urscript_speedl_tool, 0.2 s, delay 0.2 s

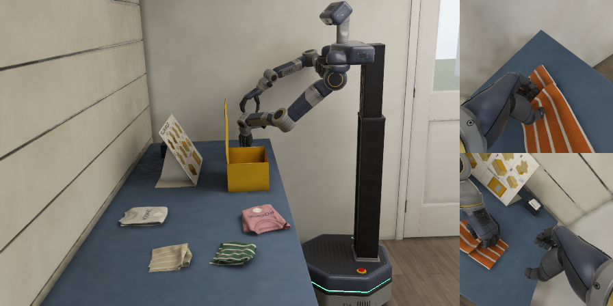R 97 514 2567, -8 100 -1, -98 -8 -15, 59, tips 14 9 124, 21 84 125, 4 84 125, -13 85 122, -27 87 110. L 77 713 2414, 0 100 3, -4 3 -100, 30, tips 15 -26 123, 21 -71 125, 4 -72 125, -12 -70 122, -27 -72 109. Base. Camera 728, -1 29 96, 100 4 0

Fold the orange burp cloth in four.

speedl(in_tool([0.000, 0.000, 0.000, 0.00, 0.00, 0.00]), a=5) # right
rq_move(96) # right
set_thumb([0.000, 0.000, 0.000]) # right
set_index([0.000, 0.000, 0.000]) # right
set_middle([0.000, 0.000, 0.000]) # right
set_ring([0.000, 0.000, 0.000]) # right
set_little([0.000, 0.000, 0.000]) # right
speedl(in_tool([-0.003, -0.014, 0.001, 0.00, 0.00, 0.00]), a=5) # left
rq_move(196) # left
set_thumb([0.004, -0.049, -0.010]) # left
set_index([0.000, 0.016, -0.002]) # left
set_middle([0.000, 0.002, -0.002]) # left
set_ring([0.000, 0.016, 0.000]) # left
set_little([0.000, 0.015, 0.000]) # left
set_base([0.000, 0.000, 0.00])
